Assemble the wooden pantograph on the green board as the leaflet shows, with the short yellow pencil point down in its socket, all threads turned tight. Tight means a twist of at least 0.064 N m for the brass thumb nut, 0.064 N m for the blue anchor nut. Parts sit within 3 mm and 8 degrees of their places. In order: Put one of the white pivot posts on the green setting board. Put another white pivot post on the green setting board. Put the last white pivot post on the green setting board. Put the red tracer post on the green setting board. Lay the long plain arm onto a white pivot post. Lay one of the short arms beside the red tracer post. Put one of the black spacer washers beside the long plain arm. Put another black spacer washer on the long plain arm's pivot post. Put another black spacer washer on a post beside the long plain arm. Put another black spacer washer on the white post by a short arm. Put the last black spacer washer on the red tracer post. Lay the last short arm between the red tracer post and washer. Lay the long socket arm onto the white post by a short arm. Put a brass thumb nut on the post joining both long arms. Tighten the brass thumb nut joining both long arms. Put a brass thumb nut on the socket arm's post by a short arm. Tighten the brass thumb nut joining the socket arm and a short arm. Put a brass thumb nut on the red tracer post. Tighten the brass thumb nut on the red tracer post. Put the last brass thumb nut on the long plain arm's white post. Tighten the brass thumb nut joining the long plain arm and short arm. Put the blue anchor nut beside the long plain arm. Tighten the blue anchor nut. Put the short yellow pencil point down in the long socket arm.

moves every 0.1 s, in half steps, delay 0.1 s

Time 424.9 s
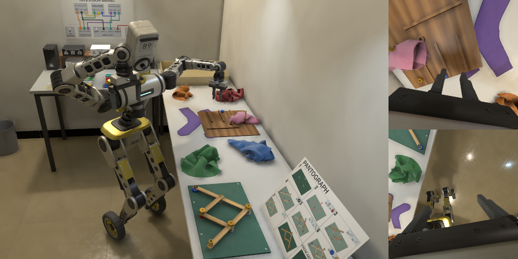C531 R436649546500600500431500428110e372628548 L546718720500600500404500528034e484673756

L512504554500430500500
L532510555496452500500
L555516553489476500500e523510496
L576522546485496499500e544516491
L591528537484508498500e567510483
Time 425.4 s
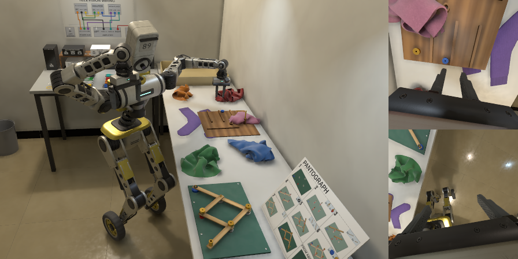C531 R436649546500600500431500428110e372628548 L554721733500600494400499491034e484673756

L598536523484512498500e582510476
L599544510483514500500e590510466
L594552495481516499500e593510454
L585558485479516498500
L566550485484512498500
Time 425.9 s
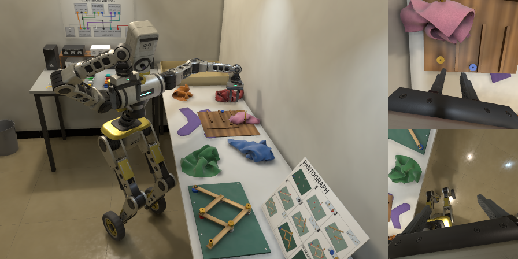C531 R436649546500600500431500428110e372628548 L579732737498597477400499502034e505675748

L547536488490508498500
L524518492
hold
L501500498501502498500
hold
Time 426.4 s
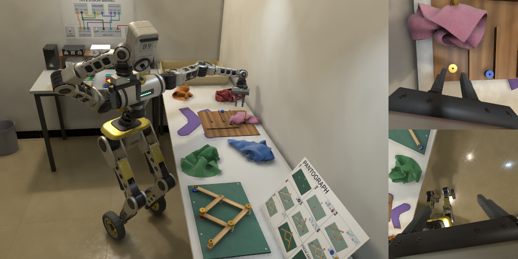C531 R436649546500600500431500428110e372628549 L587738735498596471400500507034e518676740

hold
L502514494
L502528490
L500534489
L498530493498500499500
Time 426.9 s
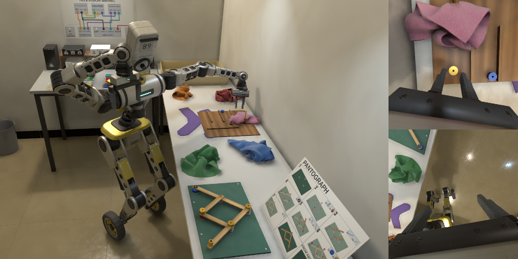C531 R436649546500600500431500428110e372628549 L587742734498596471400500507034e518677739

L500526496
L501522498
L501514498
L501508498
hold
